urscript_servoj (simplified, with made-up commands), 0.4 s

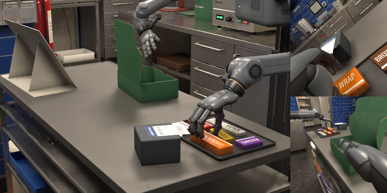R joints 26 80 -43 102 141 -61 -43, 427 -238 950, -47 45 -76, 58 81 12, 28, tips 58 103 74, 33 142 97, 6 153 101, -21 140 102. L joints -1 47 1 88 38 -42 12, 571 546 885, 18 5 -98, -97 -18 -19, 58, tips 17 -9 124, 27 -85 125, 6 -84 125, -16 -84 121. Torso joints 727. Base. Camera 1140 1725 1404, -29 -91 -30, -95 31 -1
right: servoj([0.4481, 1.4038, -0.7485, 1.7727, 2.4534, -1.0716, -0.7445])
right: rq_move(182)
right: set_thumb([0.058, 0.103, 0.074])
right: set_index([0.033, 0.142, 0.097])
right: set_middle([0.006, 0.153, 0.101])
right: set_ring([-0.021, 0.140, 0.102])
left: servoj([-0.0169, 0.8264, 0.0222, 1.5361, 0.6562, -0.7252, 0.2131])
left: rq_move(100)
left: set_thumb([0.017, -0.009, 0.124])
left: set_index([0.027, -0.085, 0.125])
left: set_middle([0.006, -0.084, 0.125])
left: set_ring([-0.016, -0.084, 0.121])
set_torso([0.727])
set_base([0.000, 0.000, 0.0000])

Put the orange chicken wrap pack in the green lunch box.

right: rq_move(183)
right: set_thumb([0.058, 0.104, 0.074])
right: set_ring([-0.022, 0.143, 0.099])
left: servoj([-0.0139, 0.8076, 0.0091, 1.5068, 0.6432, -0.6941, 0.2051])
left: rq_move(123)
left: set_thumb([0.017, -0.010, 0.124])
left: set_index([0.027, -0.076, 0.125])
left: set_middle([0.006, -0.075, 0.125])
left: set_ring([-0.016, -0.076, 0.121])
